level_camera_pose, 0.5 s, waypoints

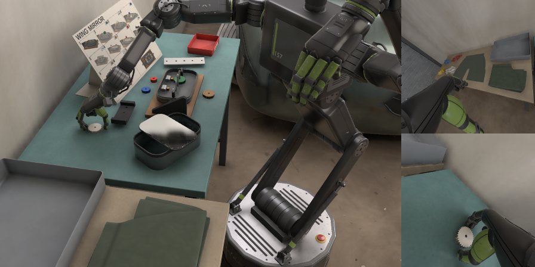R -370 955 1201, 1 100 1, -100 1 3, 58, tips 15 11 124, 23 83 125, 6 83 125, -10 40 66, -22 40 59. L 221 438 685, 0 100 0, 81 0 59, 96, tips 15 12 123, 21 -106 124, 4 -106 125, -13 -107 122, -28 -104 102. Base. Camera 1791, 1 63 77, 100 -1 0
R407739550501600501400501503058t500500500i500500500m500500500r500500500l500500500 L555609421500600500581500559096t500500500i500500500m500500500r500500500l500500500 B500500500

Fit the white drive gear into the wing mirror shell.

Rt500501500r500500499
